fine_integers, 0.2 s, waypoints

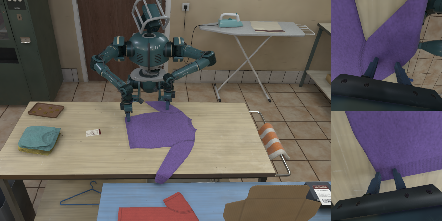R 559 -127 877, 0 0 -100, 98 18 0, 33. L 417 131 875, 0 0 -100, -99 17 0, 45. Base. Camera 2067 26 2050, -80 5 -59, 3 100 3
55856,-12651,87714,20058,24159,50,3259,41730,13089,87452,-20227,23973,-22,4550,0,0,0

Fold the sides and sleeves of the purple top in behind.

55851,-12606,87497,20046,24172,64,3259,41723,13100,87312,-20230,23979,-7,4549,2,-2,-1
